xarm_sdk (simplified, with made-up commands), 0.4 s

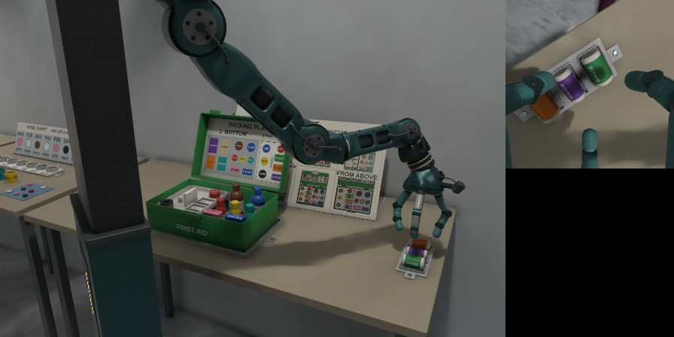R 577 -142 888, -26 -17 -95, -88 45 16, 82, tips 0 -49 152, 42 24 153, -43 25 152. Base. Camera -217 -803 1391, 43 84 -33, 88 -47 -3
arm.set_servo_cartesian([577.4, -141.9, 887.5, 170.6, -15.7, -114.6])
arm.set_gripper_position(469)
arm.move_thumb(0.0, -49.1, 152.1)
arm.move_index(42.3, 24.4, 152.6)
arm.move_middle(-42.8, 24.7, 152.1)
base.move(0.0, 0.0, 0.0)

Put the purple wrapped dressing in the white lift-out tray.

arm.set_servo_cartesian([578.5, -141.7, 875.4, 171.0, -15.9, -114.2])
arm.set_gripper_position(471)
arm.move_thumb(0.0, -49.2, 152.1)
arm.move_index(42.0, 24.1, 152.7)
arm.move_middle(-43.2, 24.6, 152.5)
